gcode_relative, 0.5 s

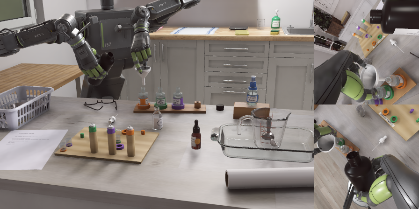R 379 -199 182, -45 68 -58, 71 -12 -69, 48, tips 16 16 124, 22 79 125, 4 80 126, -13 76 122, -28 72 109. L 482 -70 178, 18 17 -97, -70 71 -1, 35, tips 15 -12 124, 15 -82 125, 6 -43 64, -9 -40 58, -21 -40 53. Base. Camera 1732 -747 512, -81 48 -32, 52 86 -3

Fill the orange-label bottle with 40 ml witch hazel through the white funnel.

T1 G91 G1 X0.0 Y0.0 Z0.0 A0.0 B0.0 C0.0 S33.7
T2 G91 G1 X-6.0 Y0.4 Z-7.0 A-1.8 B-1.1 C0.1 S21.3
T2 M100 (middle) 0.0 -0.9 -0.5
T2 M100 (ring) -0.9 -0.7 -0.7
T2 M100 (little) -0.5 -1.2 -1.0
